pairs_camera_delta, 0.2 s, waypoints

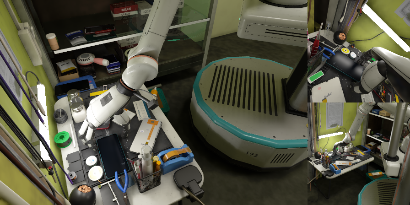R -150 125 692, -2 72 69, -92 26 -30, 84, tips 22 17 176, 33 121 178, 9 124 177, -14 57 91, -30 56 82. Camera 899, -1 -72 -70

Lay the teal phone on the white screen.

position x=+4 y=+0 z=+2 rotation rx=+0.1 ry=+0.2 rz=-0.2 grip=-28 thumb thumb_x=+1 thumb_y=+18 thumb_z=-1 index index_x=+0 index_y=-11 index_z=+0 middle middle_x=+0 middle_y=-13 middle_z=-1 ring ring_x=+0 ring_y=+0 ring_z=-4 little little_x=+1 little_y=+1 little_z=-4
